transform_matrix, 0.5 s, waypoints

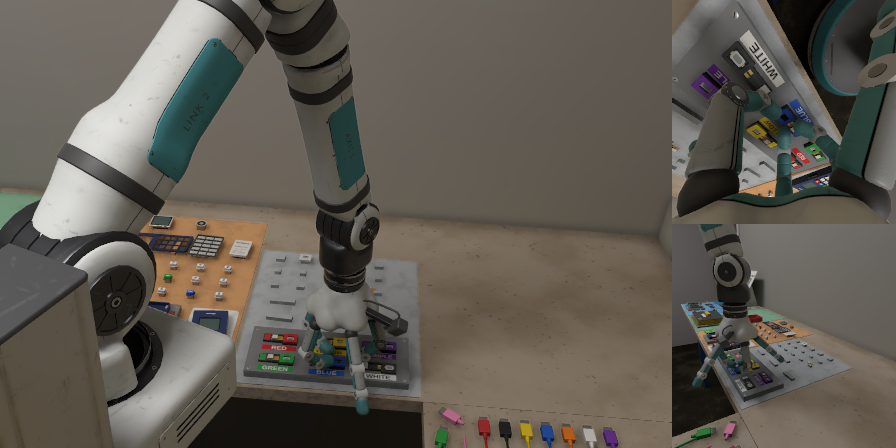R 459 -98 24, 0 0 -100, -41 91 0, 22, tips 0 -18 132, 113 -37 129, 12 16 132, -11 16 132, -113 -36 129. Base. Camera -356 -451 822, 77 35 -53, 44 -90 4
matrix: -0.914 -0.405 -0.002 0.459 -0.405 0.914 0.001 -0.098 0.001 0.001 -1.000 0.024; gripper: 0.022; thumb: 0.000 -0.018 0.132; index: 0.113 -0.037 0.129; middle: 0.012 0.016 0.132; ring: -0.011 0.016 0.132; little: -0.113 -0.036 0.129
base: 0.000 0.000 0.000

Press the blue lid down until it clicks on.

matrix: -0.915 -0.403 -0.001 0.460 -0.403 0.915 0.001 -0.100 0.001 0.001 -1.000 0.020; gripper: 0.010; thumb: 0.000 -0.014 0.131; index: 0.112 -0.036 0.129; middle: 0.008 0.012 0.132; ring: -0.008 0.011 0.132; little: -0.112 -0.036 0.130
